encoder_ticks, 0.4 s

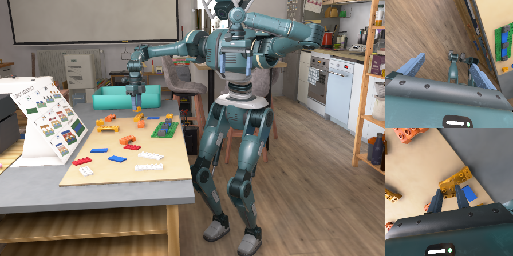R joints 75 67 -86 110 -99 82 -61, 416 -313 78, 1 1 -100, -97 -25 -1, 31. L joints 113 60 -90 110 -72 104 -128, 401 273 302, 1 -1 -100, 0 -100 1, 110. Torso joints 385. Base. Camera 1563 1039 487, -73 -62 -29, -65 76 -2
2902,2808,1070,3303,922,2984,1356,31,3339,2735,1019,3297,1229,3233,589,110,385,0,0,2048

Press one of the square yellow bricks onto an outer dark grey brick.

2932,2677,1053,3391,915,3026,1451,1,3338,2736,1019,3298,1229,3232,589,110,386,0,0,2048
